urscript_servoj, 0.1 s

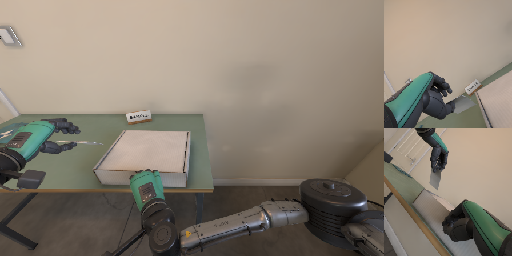R joints 75 17 -99 117 -20 -73 89, 447 164 52, 58 33 -74, 64 37 67, 0, tips 14 42 124, 21 51 126, 4 50 125, -12 50 121, -27 53 109. L joints -14 46 33 137 30 -36 28, 514 361 188, 74 0 -67, -67 -1 -74, 22, tips 15 -28 124, 21 -65 125, 4 -65 125, -12 -65 122, -27 -68 110. Torso joints 180. Base. Head 0 22. Camera 185 0 443, 83 0 -56, 0 -100 0
servoj([1.3055, 0.2895, -1.7312, 2.0417, -0.3526, -1.2792, 1.5513]) # right
rq_move(255) # right
set_thumb([0.014, 0.042, 0.124]) # right
set_index([0.021, 0.051, 0.126]) # right
set_middle([0.004, 0.050, 0.125]) # right
set_ring([-0.012, 0.050, 0.121]) # right
set_little([-0.027, 0.053, 0.109]) # right
servoj([-0.2499, 0.7954, 0.5756, 2.3995, 0.5173, -0.6328, 0.4850]) # left
rq_move(197) # left
set_thumb([0.015, -0.028, 0.124]) # left
set_index([0.021, -0.065, 0.125]) # left
set_middle([0.004, -0.065, 0.125]) # left
set_ring([-0.012, -0.065, 0.122]) # left
set_little([-0.027, -0.068, 0.110]) # left
set_torso([0.180])
set_base([0.000, 0.000, 0.0000])
set_head([0.0015, 0.3823])

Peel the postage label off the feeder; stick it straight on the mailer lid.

servoj([1.3097, 0.3001, -1.7220, 2.0254, -0.3462, -1.2501, 1.5527]) # right
rq_move(254) # right
set_thumb([0.015, 0.045, 0.123]) # right
set_index([0.021, 0.048, 0.125]) # right
set_middle([0.004, 0.049, 0.125]) # right
set_ring([-0.012, 0.051, 0.122]) # right
rq_move(196) # left
set_thumb([0.015, -0.029, 0.124]) # left
set_head([-0.0011, 0.3843])
